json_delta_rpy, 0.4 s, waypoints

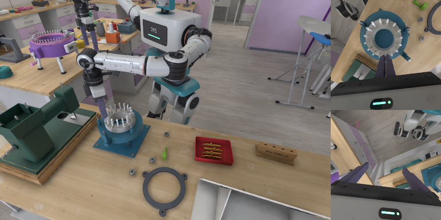R 375 -332 303, 0 0 -100, 0 100 0, 128. L 562 155 177, 0 0 -100, 22 98 0, 4. Base. Camera 744 759 685, -52 -57 -64, -75 66 2

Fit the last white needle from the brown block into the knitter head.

{"right": {"position": {"x": -0.1, "y": 0.0, "z": 0.0}}, "left": {"position": {"x": 0.0, "y": 0.1, "z": -6.5}, "rotation": {"roll": 0.0, "pitch": 0.1, "yaw": 0.0}, "grip": 0.15}}
